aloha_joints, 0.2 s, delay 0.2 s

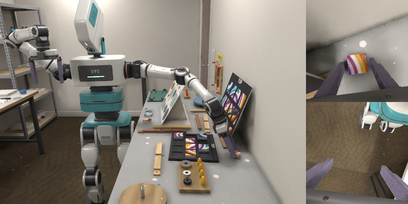R joints -19 133 58 115 -40 96 -123, 306 -212 368, 0 0 -100, 0 100 0, 128. L joints 86 65 -111 47 -97 57 63, 489 738 27, 12 40 -91, 96 -29 0, 67. Torso joints 387. Base. Camera 1534 380 633, -95 -3 -31, -2 100 -4
[1.496, 1.136, -1.930, 0.813, -1.698, 1.004, 1.097, 0.52, -0.334, 2.329, 1.019, 2.002, -0.698, 1.673, -2.145, 1.00, 0.387, 0.000, 0.000, 0.000]

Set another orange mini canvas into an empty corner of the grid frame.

[1.486, 1.132, -1.929, 0.806, -1.694, 0.995, 1.096, 0.35, -0.335, 2.330, 1.019, 2.001, -0.698, 1.672, -2.145, 1.00, 0.387, 0.000, 0.000, 0.000]
